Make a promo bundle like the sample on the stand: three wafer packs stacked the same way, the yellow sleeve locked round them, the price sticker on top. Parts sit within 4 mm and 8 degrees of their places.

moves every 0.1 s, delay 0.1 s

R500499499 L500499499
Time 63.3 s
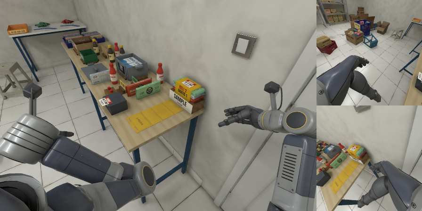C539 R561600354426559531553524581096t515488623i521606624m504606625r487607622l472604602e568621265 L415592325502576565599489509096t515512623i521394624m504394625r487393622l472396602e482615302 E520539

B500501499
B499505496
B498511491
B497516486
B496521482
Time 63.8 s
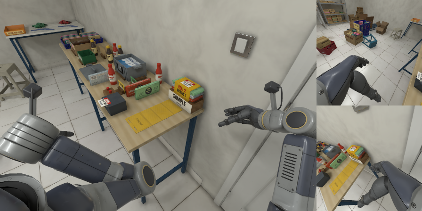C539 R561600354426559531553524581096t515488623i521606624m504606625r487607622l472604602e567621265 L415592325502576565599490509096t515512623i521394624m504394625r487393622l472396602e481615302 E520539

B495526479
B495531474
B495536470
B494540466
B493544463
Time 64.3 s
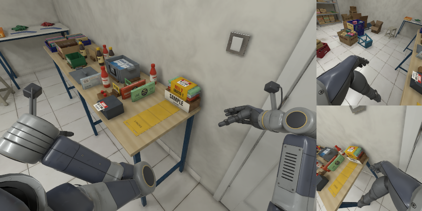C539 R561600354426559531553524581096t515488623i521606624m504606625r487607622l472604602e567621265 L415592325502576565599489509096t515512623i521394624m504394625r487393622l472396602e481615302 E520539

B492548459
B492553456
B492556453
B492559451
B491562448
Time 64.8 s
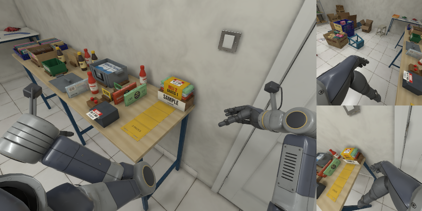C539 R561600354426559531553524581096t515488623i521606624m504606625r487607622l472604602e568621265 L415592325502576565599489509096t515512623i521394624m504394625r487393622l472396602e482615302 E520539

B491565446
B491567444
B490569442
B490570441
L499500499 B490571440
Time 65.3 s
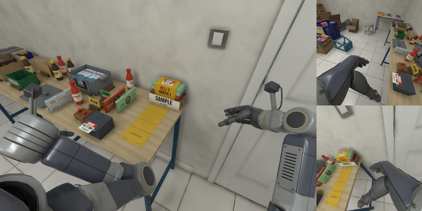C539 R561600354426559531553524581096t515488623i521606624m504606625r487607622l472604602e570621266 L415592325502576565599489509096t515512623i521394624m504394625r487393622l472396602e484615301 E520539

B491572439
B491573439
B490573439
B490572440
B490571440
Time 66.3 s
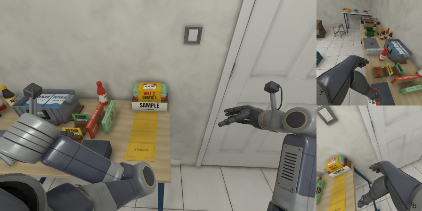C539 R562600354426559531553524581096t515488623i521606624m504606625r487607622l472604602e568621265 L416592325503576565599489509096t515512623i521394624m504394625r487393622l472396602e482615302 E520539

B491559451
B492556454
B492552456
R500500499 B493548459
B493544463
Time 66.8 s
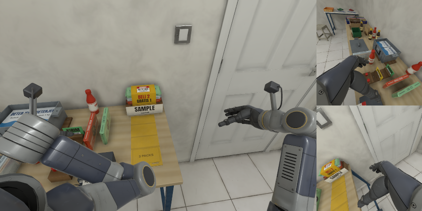C539 R562600354426559531553524581096t515488623i521606624m504606625r487607622l472604602e568621265 L416592325503576565599489509096t515512623i521394624m504394625r487393622l472396602e482615302 E520539

B494539467
B494534471
B495530475
B496526478
B496521482
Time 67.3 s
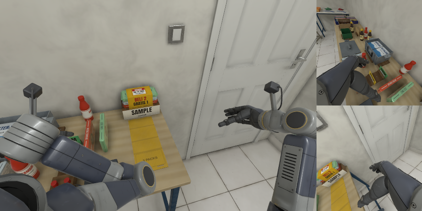C539 R561600354426559531553524581096t515488623i521606624m504606625r487607622l472604602e569621265 L415592325503576565599489509096t515512623i521394624m504394625r487393622l472396602e483615301 E520539

B497515487
B498509492
B499504496
hold
hold
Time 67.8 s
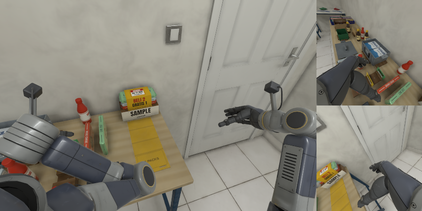C539 R561600354426559531553524581096t515488623i521606624m504606625r487607622l472604602e568621265 L415592325503576565599489509096t515512623i521394624m504394625r487393622l472396602e482615302 E520539

hold
hold
hold
hold
Ri501500500r500487501l500497502
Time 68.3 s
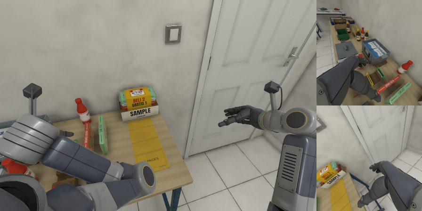C539 R561600354426559531553524581096t515488623i521606624m504606625r487607622l472604602e568621265 L415592325503576565599489509096t515512623i521394624m504394625r487393622l472396602e482615302 E520539

Ri502500500m501500500r500460494l502476507
Ri502500500m502500500r502440468l506444494
Rm502500500r503451451l507441464
Rr502478455l504465454
Rr501496477l501493469
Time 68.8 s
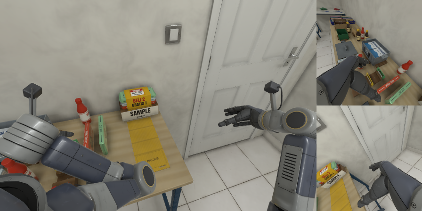C539 R561600354426559531553524581096t515488623i523605624m506606625r490540575l479538573e568621265 L415592325503576565599489509096t515512623i521394624m504394625r487393622l472396602e482615302 E520539

Rl500501487
Rr500500498 Lt500499500i500501500m500502500r500502500l500501501
R500499500501500499500r500500498 L497501505497500501500t500490501i500510501m500510500r500510500l500507504e504500498
R499499501501500498500 L493504514493499503500t500488501i500513501m500512500r500512500l500508504e509498497
R498499502502499496500 L489507526489498506500t500486501i500513501m500512500r500512500l501508504e506500496
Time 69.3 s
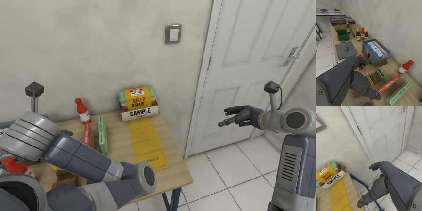C539 R561600355427560532553522582096t515488623i523606624m506606625r490540566l479539560e568621265 L414593328501580561599492510085t515503624i521404625m504403625r487402622l472402606e483615301 E520539

R498498503503498494500 L486510535485497508500t500487500i500512500m500512500r500512500l501508503e498503498
R497498504504498493500 L484513542482496509500t500488500i500511500m500512500r500512500l500508503e492503501
R497498505504498491500 L482517547481496509500t500488500i500510500m500512500r500512500l500510502
R496497507505498489500 L485522549482495509500t500489500i500511500m500512500r500512500l500514501
R496497508507497488500 L490526548484494508500t500495500i500503500m500501500r500506500l500508500
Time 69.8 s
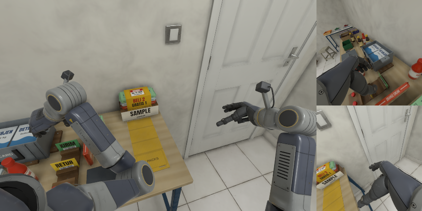C539 R560600358435568534553508585096t515488623i523606624m506606625r490540566l479539560e568620265 L405602350484594531598512516047t515484625i521422626m504422625r488422622l473418610e480615303 E520539

R495497510508496485500 L502531539491493505500t500502500i500502500m500501500r500501500
R494496511509496482500 L514537527499492502500t500498500i500503500m500504500r500502500l500503500
R494496510509496484500 L524535511507493499500t501488498i500508499m500505499
R496497508507497487500 L529528496514494496500t500499500i500502500m500501500r500501500l500499500
R497498505505498491500 L525519488515496495500t499500500m500501500r500501500l500501500
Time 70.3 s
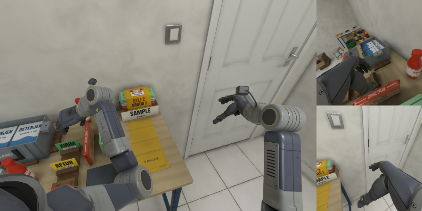C539 R558599364454579540545482588096t515488623i523606624m506606625r490540566l479539560e567620265 L413620361478593530595513529034t516477624i521429625m504426625r488425622l472423610e481620296 E520539

R498498502504499494500 L518512488511498496500i500498500
R499499501 L510506492506499497500
R500499500501500499500 L504502497
hold
R500500499
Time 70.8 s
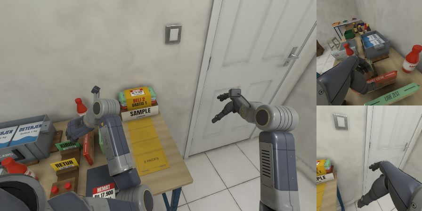C539 R558598365458580543543476587096t515488623i523606624m506606625r490540566l479539560e567620265 L418624359481590539595505532038t515479624i521427625m504427625r488426622l472424610e481624289 E520539

hold
hold
R500499498 L500499498
R500499497 L500499498
L500499498
hold
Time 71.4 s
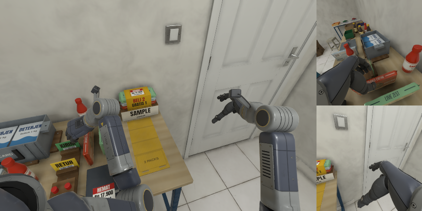C539 R558598365458580543543476587096t515488623i523606624m506606625r490540566l479539560e567621265 L418624359482590539595505532038t515479624i521427625m504427625r488426622l472424610e481624289 E520539

hold
L499510502
L497521505
L496529507
L495531508
L496527507
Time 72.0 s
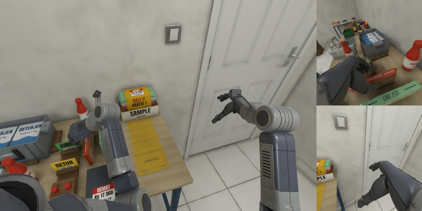C539 R558598365458580543543476587096t515488623i523606624m506606625r490540566l479539560e567621265 L417633362481590539595505532038t515479624i521427625m504427625r488426622l472424610e479627286 E520539

L497521505
L499512502
hold
hold
hold
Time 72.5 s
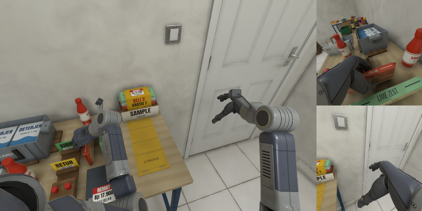C539 R558598365458580543543476587096t515488623i523606624m506606625r490540566l479539560e567621265 L416641364481590539595505532038t515479624i521427625m504427625r488426622l472424610e477628284 E520539

hold
Lt500496500i500504500m500504500r500504500l500502500
Lm500505500r500505500l500503500
Lt500496500i500505500m500505500r500505500l500504500
Lt500496500i500505500m500505500r500505500l500504500
Lt500496500i500505500m500505500r500505500l500504500
Lt500496500i500505500m500505500r500505500l500505500
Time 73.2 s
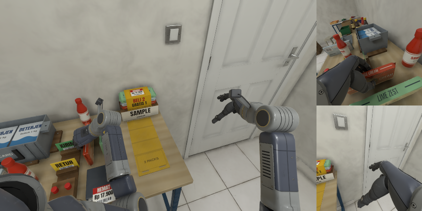C539 R558598365458580543543476587096t515488623i523606624m506606625r490540566l479539560e567621265 L416641364482590539595505532025t515474624i521434625m504434625r488433622l472429610e477628284 E520539

Lt500496500i500505500m500505500r500505500l500505500
Lt500501500i500505500m500502500r500505500l500506500
Lt500497499i500501499m500500499r500505500l500506500
Lt501492498i500502499m500500499r500501500
Lt501486497i500503499m500502499r500502499
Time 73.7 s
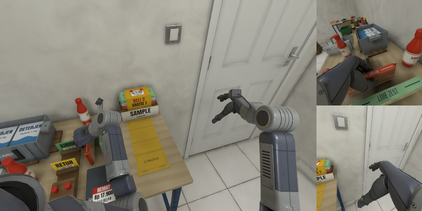C539 R558598365458580543543476587096t515488623i523606624m506606625r490540566l479539560e567621265 L416641364481590539595505532021t515474625i521438625m504438625r487439622l472437610e477628284 E520539

Li500504499
L500497499i500506498m500503499l501502499
L500488499e506495506
R500499499 L500477499
R500498500 L500466501501500499500
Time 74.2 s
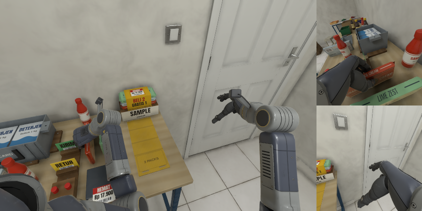C539 R558598365458580543543476587096t515488623i523606624m506606625r490540566l479539560e567621265 L416639364481590539595506532018t516471624i521438625m504438625r487439622l473440609e478627285 E520539

R499497502502500499500 L498457505502502499500t499489497l499499500
R495493508507499496500 L495455516505506496500
R491490514512497492500 L494458527507511492500
R487488518515496490500 L498463534508517489500
R484488519516495489500 L505468536508521488500
